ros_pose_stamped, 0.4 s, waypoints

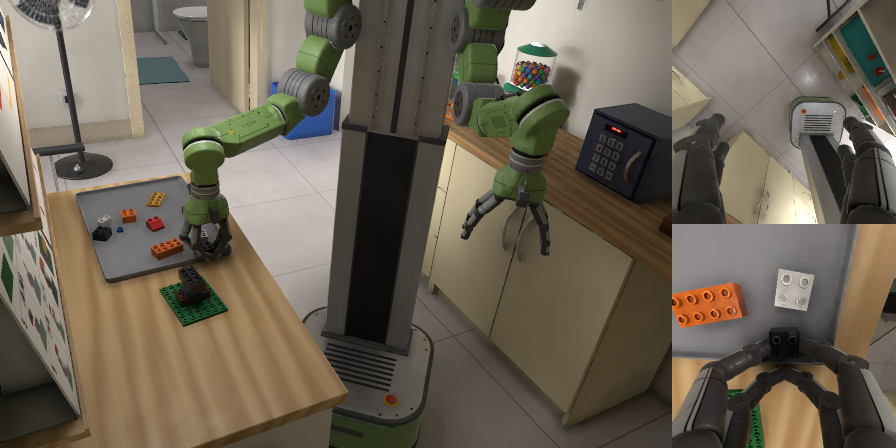R 364 -327 23, -1 0 -100, -76 65 0, 26, tips 19 -20 146, 18 22 146, -18 5 145, -18 -5 145. L 354 292 204, 0 0 -100, 0 -100 0, 126, tips 18 74 147, 18 -74 147, -18 -74 147, -18 74 147. Base. Camera 1341 169 781, -83 -18 -53, -25 96 7
right_pose: {position: {x: 0.3645, y: -0.3270, z: 0.0235}, orientation: {x: 0.416, y: -0.909, z: -0.001, w: 0.005}}
right_gripper: {position: 0.0256}
right_thumb: {thumb_x: 0.0186, thumb_y: -0.0196, thumb_z: 0.1463}
right_index: {index_x: 0.0184, index_y: 0.0220, index_z: 0.1462}
right_middle: {middle_x: -0.0184, middle_y: 0.0052, middle_z: 0.1452}
right_ring: {ring_x: -0.0184, ring_y: -0.0048, ring_z: 0.1453}
left_pose: {position: {x: 0.3538, y: 0.2921, z: 0.2044}, orientation: {x: -1.000, y: 0.000, z: 0.000, w: 0.000}}
left_gripper: {position: 0.1261}
left_thumb: {thumb_x: 0.0184, thumb_y: 0.0740, thumb_z: 0.1466}
left_index: {index_x: 0.0184, index_y: -0.0741, index_z: 0.1465}
left_middle: {middle_x: -0.0184, middle_y: -0.0741, middle_z: 0.1465}
left_ring: {ring_x: -0.0184, ring_y: 0.0741, ring_z: 0.1465}
base: {forward: 0.0000, left: 0.0000, turn_left: 0.000}

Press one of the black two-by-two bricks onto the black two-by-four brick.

right_pose: {position: {x: 0.3663, y: -0.3270, z: 0.0431}, orientation: {x: 0.416, y: -0.909, z: 0.000, w: 0.005}}
right_gripper: {position: 0.0106}
right_thumb: {thumb_x: 0.0186, thumb_y: -0.0025, thumb_z: 0.1394}
right_index: {index_x: 0.0184, index_y: -0.0019, index_z: 0.1372}
right_middle: {middle_x: -0.0184, middle_y: -0.0138, middle_z: 0.1342}
right_ring: {ring_x: -0.0184, ring_y: 0.0152, ring_z: 0.1343}
left_pose: {position: {x: 0.3536, y: 0.2921, z: 0.2045}, orientation: {x: -1.000, y: 0.000, z: 0.000, w: 0.000}}
